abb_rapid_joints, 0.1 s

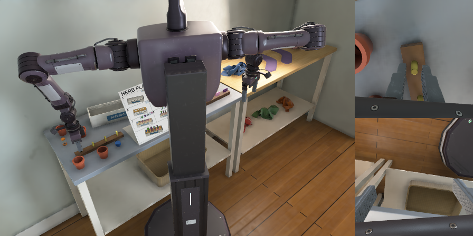R joints 67 100 -90 127 -69 -10 71, 278 -400 198, 0 0 -100, -70 72 0, 110. L joints 73 100 -130 102 -33 -7 12, 188 513 49, 0 0 -100, 96 27 0, 22. Torso joints 872. Base. Camera -922 118 985, 80 -8 -59, -13 -99 -4
T_ROB_R: MoveAbsJ [67.1,99.9,-90.4,127.0,-69.1,-10.5,70.9], vmax, fine, tool0;
T_ROB_R: g_MoveTo 110.0;
T_ROB_L: MoveAbsJ [73.1,100.3,-130.3,102.1,-33.3,-7.2,12.4], vmax, fine, tool0;
T_ROB_L: g_MoveTo 21.6;
Set_torso [871.7];
Set_base [0.0,0.0,0.0];

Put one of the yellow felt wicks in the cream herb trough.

T_ROB_R: MoveAbsJ [67.0,100.1,-90.5,127.1,-69.0,-10.5,70.9], vmax, fine, tool0;
T_ROB_L: MoveAbsJ [69.6,97.7,-130.0,100.6,-29.7,-6.5,13.7], vmax, fine, tool0;
Set_base [0.0,-0.1,0.0];
